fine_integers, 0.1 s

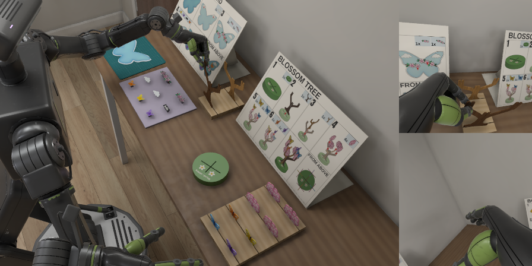R 279 -574 407, 90 24 -36, 35 -89 29, 96, tips 15 -12 123, 21 106 124, 4 106 125, -13 107 122, -28 104 102. L 601 177 171, 12 -67 -74, -96 -25 7, 0, tips 14 -41 124, 16 -53 125, 6 -44 67, -9 -40 59, -21 -40 54. Base. Camera 207 -916 1144, 21 62 -76, 94 -33 0
27876,-57401,40742,24581,7263,17673,9600,1497,-1206,12306,2111,10566,12424,395,10633,12532,-1254,10669,12163,-2815,10436,10223,60064,17717,17084,20337,-15200,7236,0,1443,-4060,12389,1643,-5275,12534,634,-4366,6726,-943,-4032,5944,-2089,-3981,5353,0,0,0

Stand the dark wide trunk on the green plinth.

27864,-57386,40749,24571,7265,17680,9600,1492,-1200,12307,2113,10562,12425,393,10631,12533,-1256,10666,12164,-2816,10434,10224,60071,17734,17038,20335,-15202,7227,0,1579,-4970,12088,1758,-4434,12190,633,-4362,6563,-999,-4087,5768,-2075,-3984,5199,0,0,0
